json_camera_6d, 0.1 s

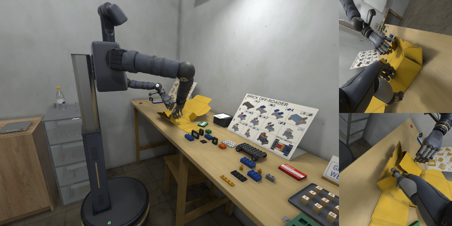R 73 57 1198, 23 94 25, -39 -15 91, 0, tips 65 96 79, 23 80 105, 5 85 112, -13 79 106, -32 69 91. L -7 -43 1411, 37 85 37, -36 -23 90, 53, tips 15 -17 124, 19 -92 124, 4 -77 125, -12 -78 122, -27 -80 109. Base. Camera 477, 3 -95 -32
{"right": {"position": [0.073, 0.057, 1.198], "rotation": [-0.895, 0.303, -0.328, -0.385, -0.154, 0.910], "gripper": 0.000, "thumb": [0.065, 0.096, 0.079], "index": [0.023, 0.080, 0.105], "middle": [0.005, 0.085, 0.112], "ring": [-0.013, 0.079, 0.106], "little": [-0.032, 0.069, 0.091]}, "left": {"position": [-0.007, -0.043, 1.411], "rotation": [-0.857, 0.465, -0.221, -0.359, -0.232, 0.904], "gripper": 0.053, "thumb": [0.015, -0.017, 0.124], "index": [0.019, -0.092, 0.124], "middle": [0.004, -0.077, 0.125], "ring": [-0.012, -0.078, 0.122], "little": [-0.027, -0.080, 0.109]}, "base": [0.000, 0.000, 0.000]}

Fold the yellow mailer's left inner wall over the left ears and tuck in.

{"right": {"position": [0.077, 0.059, 1.201], "rotation": [-0.895, 0.300, -0.330, -0.385, -0.147, 0.911], "gripper": 0.000, "thumb": [0.062, 0.097, 0.080], "index": [0.023, 0.081, 0.105], "middle": [0.005, 0.085, 0.112], "ring": [-0.014, 0.078, 0.105], "little": [-0.032, 0.069, 0.091]}, "left": {"position": [-0.010, -0.019, 1.432], "rotation": [-0.865, 0.460, -0.198, -0.379, -0.342, 0.860], "gripper": 0.036, "thumb": [0.015, -0.016, 0.124], "index": [0.021, -0.056, 0.121], "middle": [0.004, -0.077, 0.125], "ring": [-0.012, -0.077, 0.122], "little": [-0.027, -0.080, 0.109]}, "base": [0.000, 0.000, 0.000]}
